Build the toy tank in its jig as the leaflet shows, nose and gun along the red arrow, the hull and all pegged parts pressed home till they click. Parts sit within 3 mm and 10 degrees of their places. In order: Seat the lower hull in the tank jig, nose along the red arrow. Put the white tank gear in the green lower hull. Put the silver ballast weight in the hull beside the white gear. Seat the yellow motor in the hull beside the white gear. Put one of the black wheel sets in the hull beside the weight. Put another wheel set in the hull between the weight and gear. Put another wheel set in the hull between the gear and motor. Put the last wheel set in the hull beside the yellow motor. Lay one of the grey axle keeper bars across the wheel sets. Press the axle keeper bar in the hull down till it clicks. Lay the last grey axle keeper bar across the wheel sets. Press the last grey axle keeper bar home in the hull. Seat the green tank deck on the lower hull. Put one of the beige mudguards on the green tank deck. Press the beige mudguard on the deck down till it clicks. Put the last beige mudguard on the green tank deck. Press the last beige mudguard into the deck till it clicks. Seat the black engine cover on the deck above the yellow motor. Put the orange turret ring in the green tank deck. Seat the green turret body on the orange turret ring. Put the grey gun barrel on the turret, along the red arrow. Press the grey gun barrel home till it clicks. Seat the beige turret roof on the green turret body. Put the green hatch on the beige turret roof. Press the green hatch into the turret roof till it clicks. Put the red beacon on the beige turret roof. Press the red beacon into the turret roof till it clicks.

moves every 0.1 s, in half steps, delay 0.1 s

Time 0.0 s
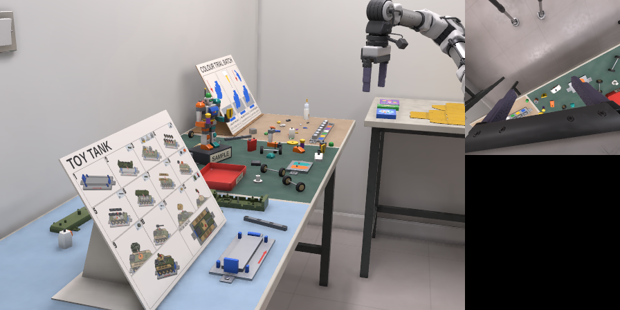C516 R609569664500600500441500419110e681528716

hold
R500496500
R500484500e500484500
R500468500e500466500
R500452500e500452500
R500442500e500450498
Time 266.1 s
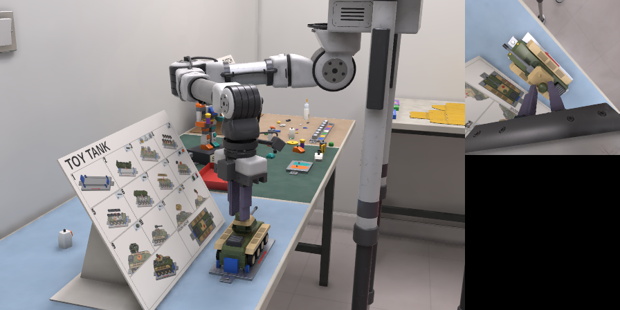C516 R504607503500600500563500423022e472549588

R493480509
R486490516
R484502516
R490510512
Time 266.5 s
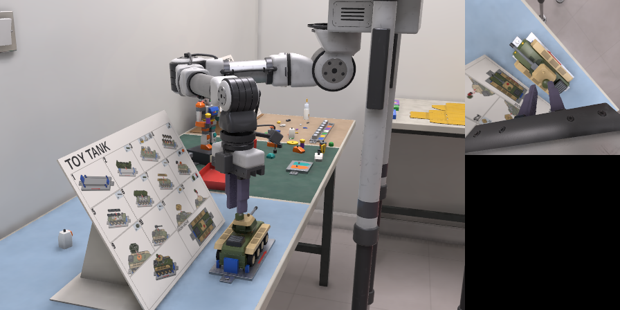C516 R502604505500600500563500423022e471547589

R497518507
R498522502
R500526502
R498532502
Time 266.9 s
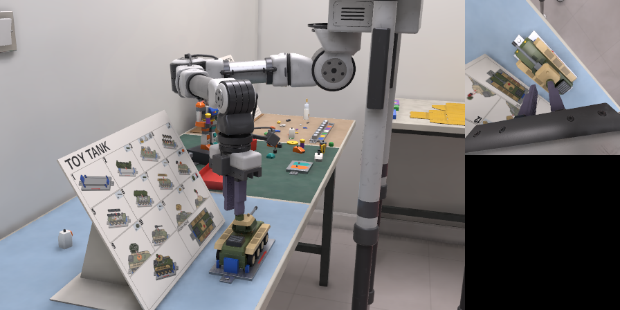C516 R501605506500600499563499423022e471548592

R498534502
R498530502
R500520502
R500508502
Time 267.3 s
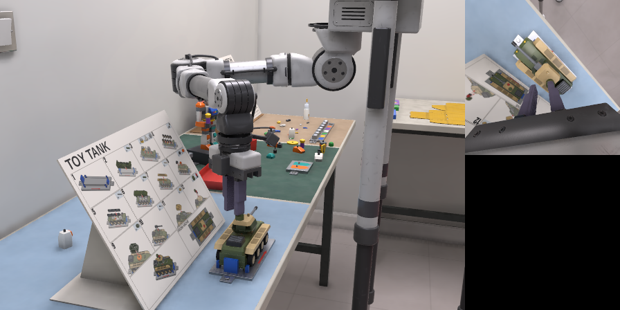C516 R501606506500600498563498423022e472549593

R500506502
hold
hold
R500488502
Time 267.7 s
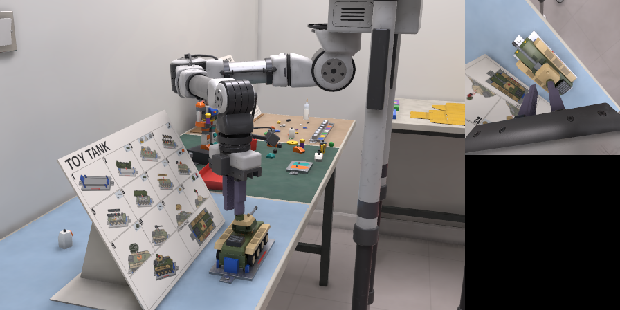C516 R501605506500600499563499423023e471548592

R499470506502500500508
R495452521500504500500
R490448542500508500500e500480542
R480466574500514500500e505490578
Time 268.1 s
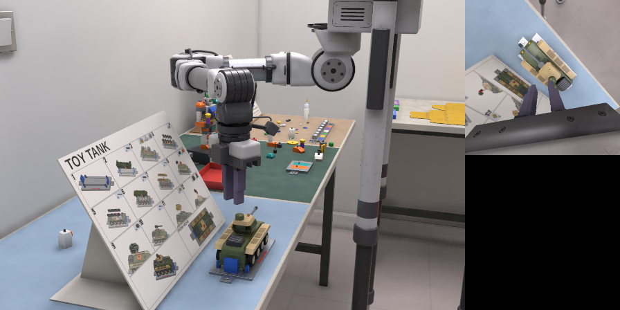C516 R501599508500600500562500421022e471545593

R472490603502518500500e513506607
R467504624502522500500e525510634
R467512632500522500500e541512644
R465514636500522500500
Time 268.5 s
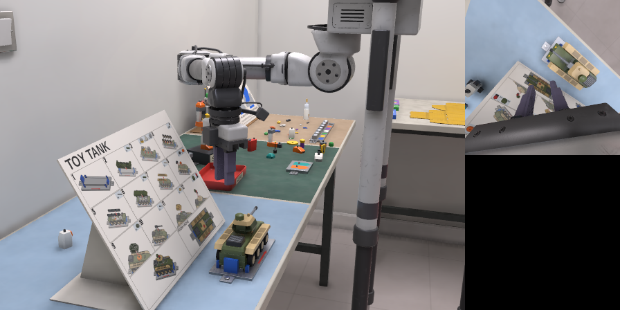C516 R495596529500600500551500414031e474545613

R465514636502524500500
R465512636502524500500
R465512636502524500500
R465512636500524500500e607514624
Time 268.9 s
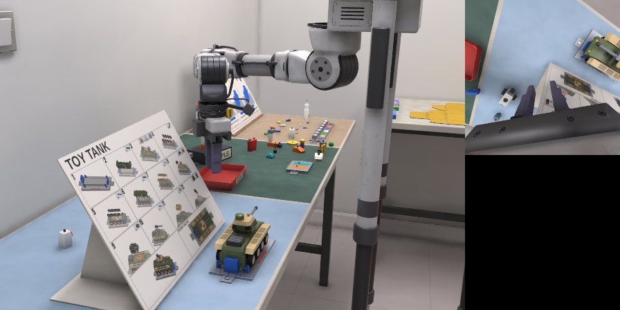C516 R488599556500600500537500407031e487547643

R465512636500524500500e612512607
R461512635502524500500e612512593
R457508634502524500500
R452508630502524500500
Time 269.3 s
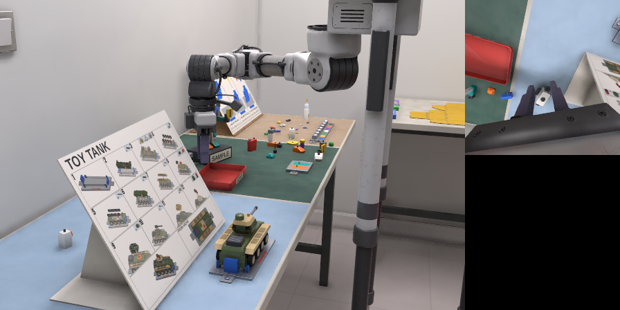C516 R480601582500600500521500402031e509549666

R446506629500524500500
R442504628500524500500
R437502624500524500500
R433500621502524502500
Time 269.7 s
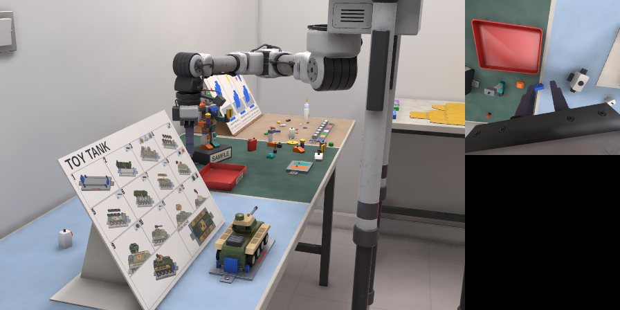C516 R469603608501600499505499400031e528549676

R428498619502524502500e523500509
R429498621502524502500
R428500619500524500500
R428500619500524500500
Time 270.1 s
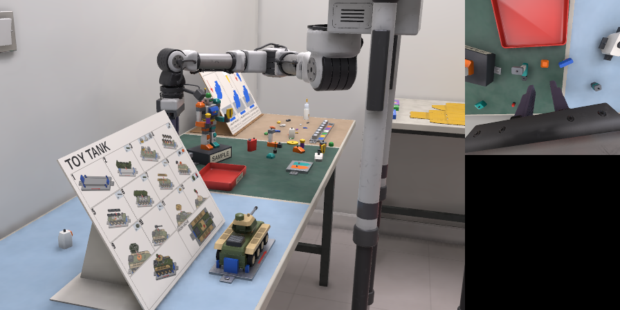C516 R455602632500600500488500401031e533549678

R428500617500524502500
R431506613502524502500
R436514604502522502500
R449534582500516500500
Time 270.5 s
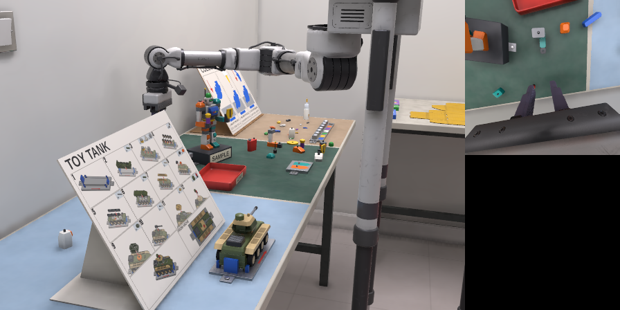C516 R442603655500600500472500404031e531548677

R462552556500510502500
R478558529502506502500
R490550512
R496532503
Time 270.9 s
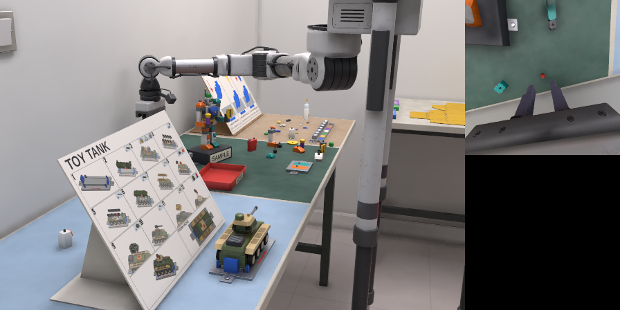C516 R435613666500600500465500406031e526551675

R498520500500500500500
hold
R500504498
hold
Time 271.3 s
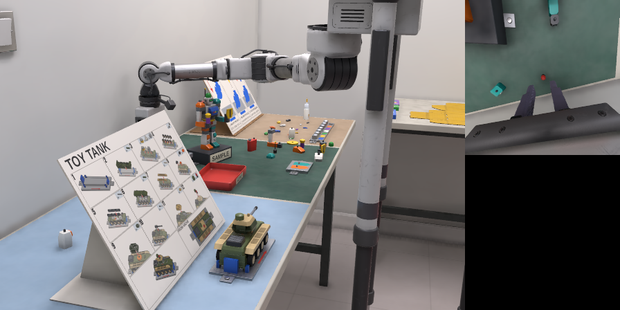C516 R435616666500600500465500406031e525553674

hold
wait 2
Re498470502
R498498500e492444501
Re494432501
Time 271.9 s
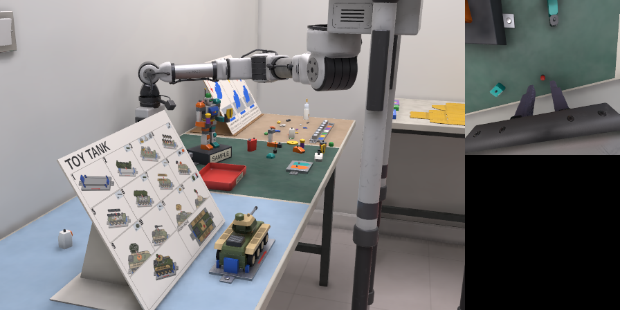C516 R435617666500600500465500406031e525552674

hold
hold
hold
hold
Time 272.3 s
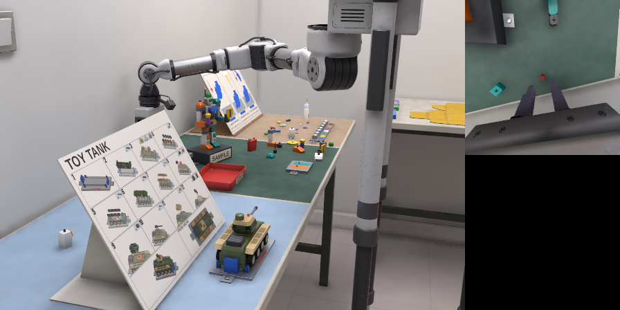C516 R435616666500600500465500406031e524543674

R500512498
R500528498
R499548496
R500560498e485488494
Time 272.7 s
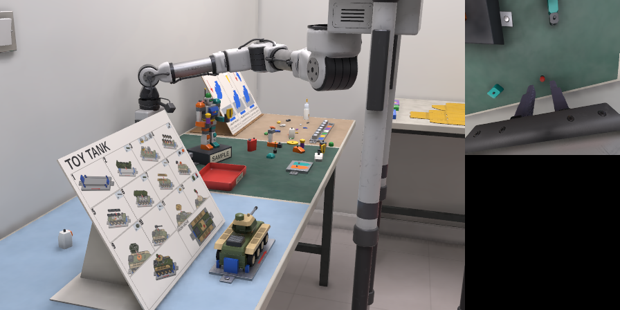C516 R435620666500600500465500406031e524544674

R500554498
R500536502
R500520498
R500508500
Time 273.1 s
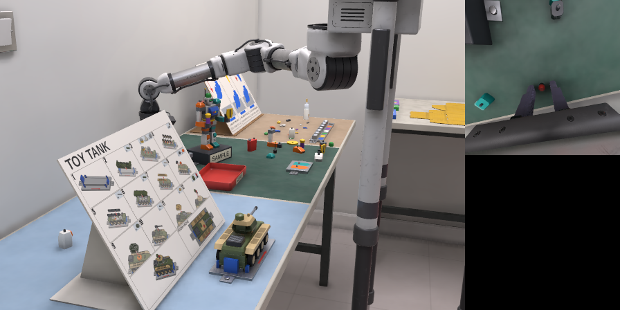C516 R435629665500600500465500406031e521544673

hold
R500500500500500500479
hold
hold
hold
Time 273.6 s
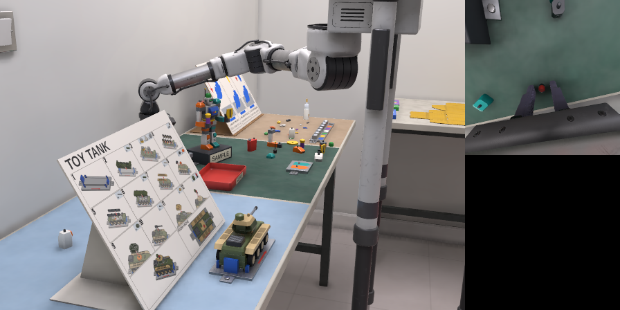C516 R435630665500600500465500406028e521545673

hold
R500500500500500500497
hold
R500500500500500500497
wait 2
R500482500
R502460500
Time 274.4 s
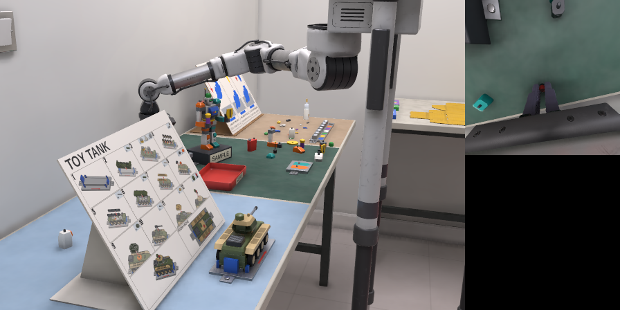C516 R435630665500600500465500406011e521545673

R504424497
R507400491
R516390471500494500500
R531402449500490500500
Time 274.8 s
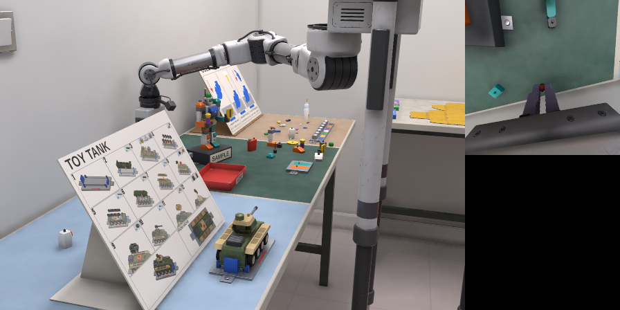C516 R436614664500600500465500406011e523537674

R551432420500484500500
R565460402500480500500
R575484386500476500500
R576496382500476498500
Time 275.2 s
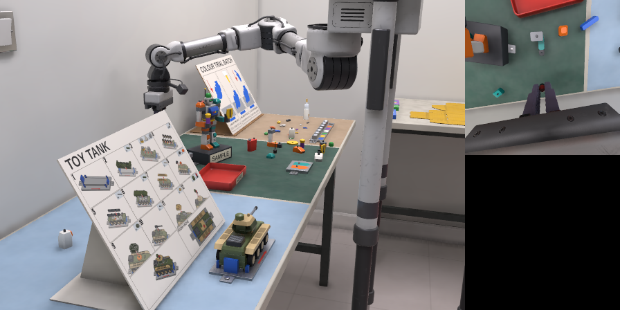C516 R446601648499600501477500403011e531527676

R578502380500476498500
R578502380498476498500
R577502378498476498500
R575502378498476498500
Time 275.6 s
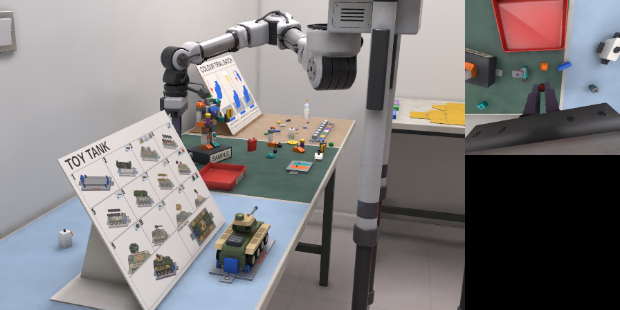C516 R462601625500600500493500400011e534523676

R575502378500476500500
R573502376500476500500
R569502373500474500500
R562502370498474498500
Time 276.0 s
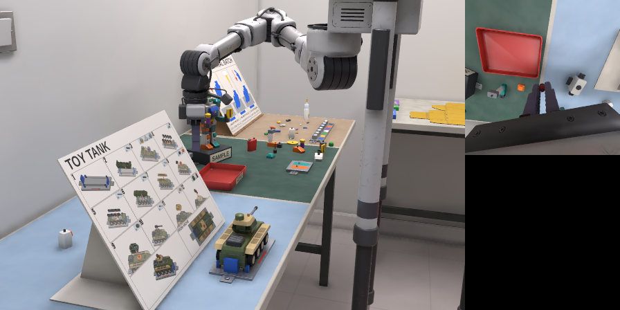C516 R477601601500600501509501400011e529521673

R558502368498476498500
R551502365498476498500
R545500364500476500500
R541500361500476500500
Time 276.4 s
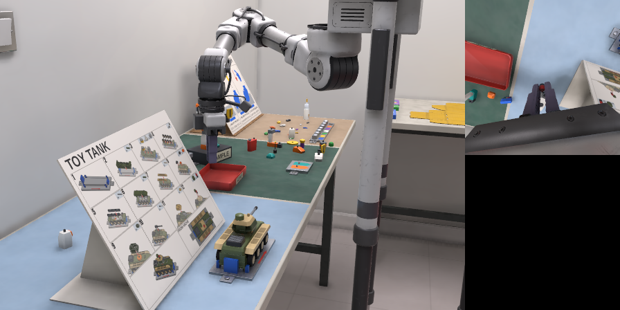C516 R488601575500600500526500404011e510520663

R539500361498476500500
R539500361498476498500
R541500361498476498500
R539500361498476500500
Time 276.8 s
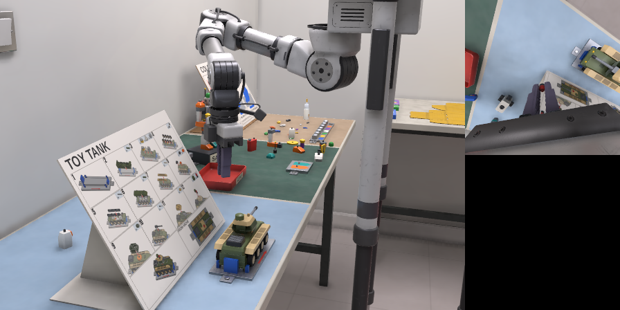C516 R496601547500600501542500409011e487521638

R539500363498476500500
R537498367500476500500
R534498384500480500500
R528500403498482500500
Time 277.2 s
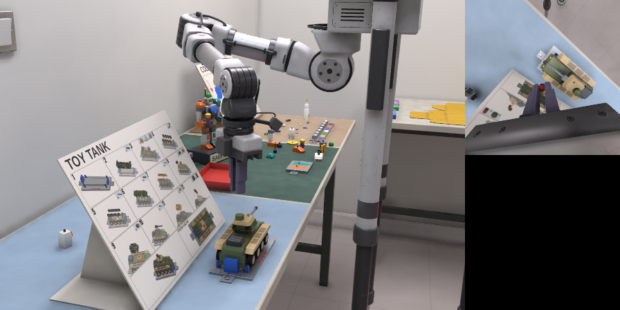C516 R504601521500600501556501417011e475523608

R520500428498488500500
R515500449498490500500
R508504471
R504508485
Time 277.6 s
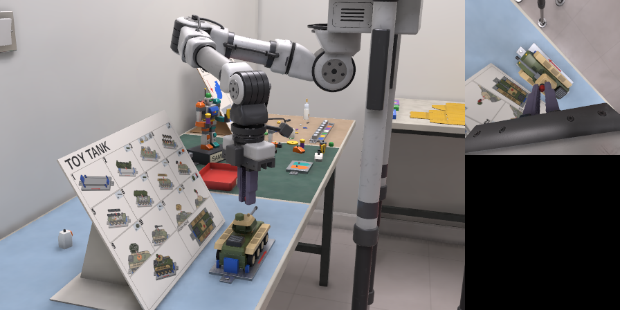C516 R508601507500600500563500422011e473524590

hold
hold
R500500500
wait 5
R500508500
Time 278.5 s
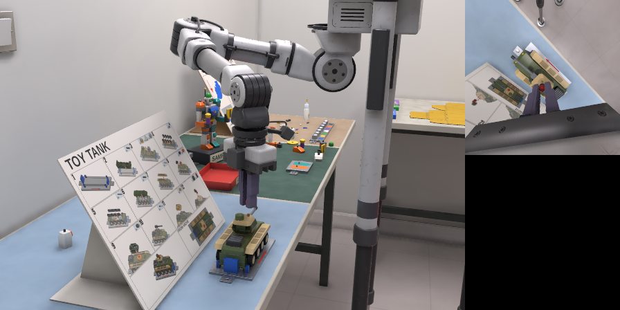C516 R508602506500600500563500422011e473525588

R498516500
R498518500
R498514500
R500510500
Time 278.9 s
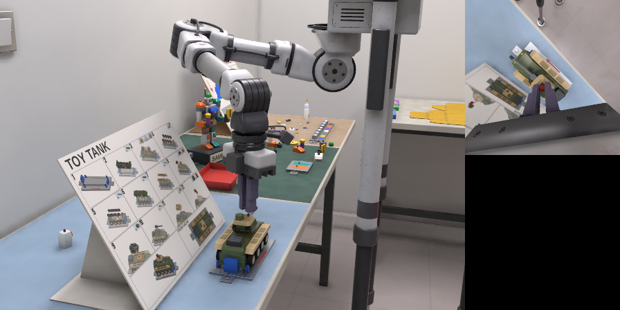C516 R508605506500600500563500422011e473526588

R500508500
R500506500
R500506500
R500506500
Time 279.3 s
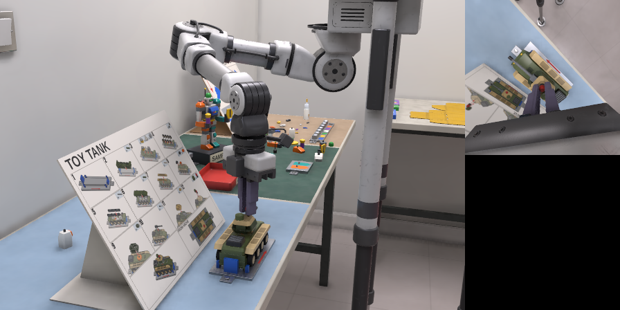C516 R508606506500600500563500422011e473527588

hold
hold
hold
R500500500500500500505
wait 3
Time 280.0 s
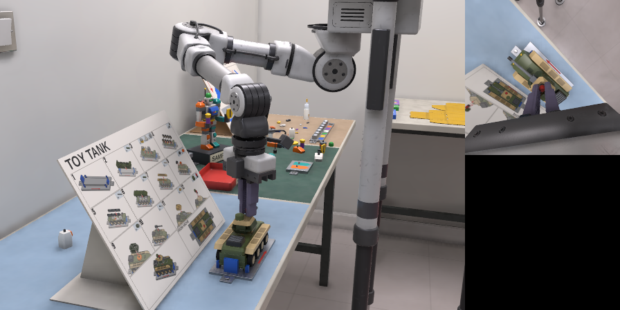C516 R508607506500600500563500422011e473527588

hold
hold
R500498500
R500486500
R500476502
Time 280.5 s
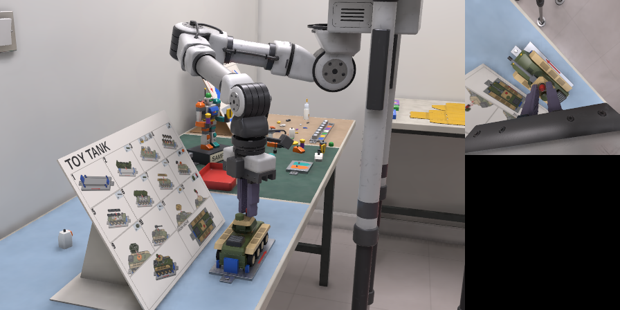C516 R508607506500600500563500422016e473527588

R495474507
R492484513
R490498514
R492510511500498500500
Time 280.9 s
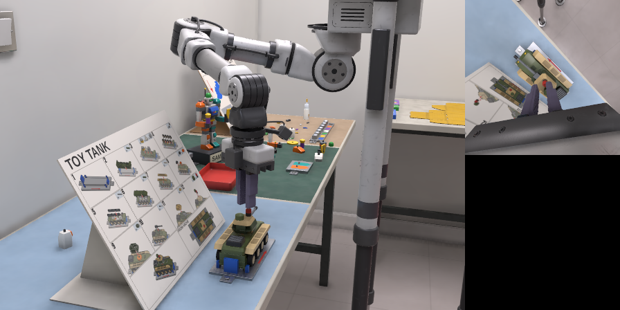C516 R507603508500600500563500422016e473525590

R495518507
R498522502
R498526502
R498532502
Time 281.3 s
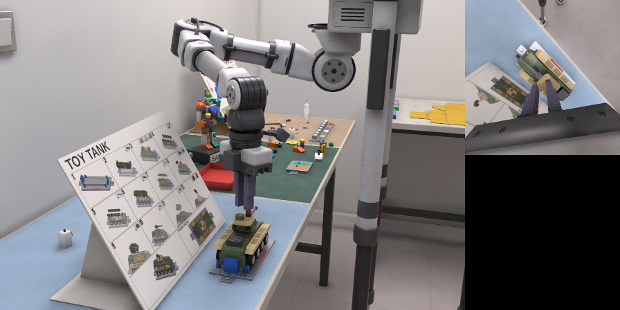C516 R506604509500600499564500423016e473526591

R498532502
R498530502
R498518502
R498508502
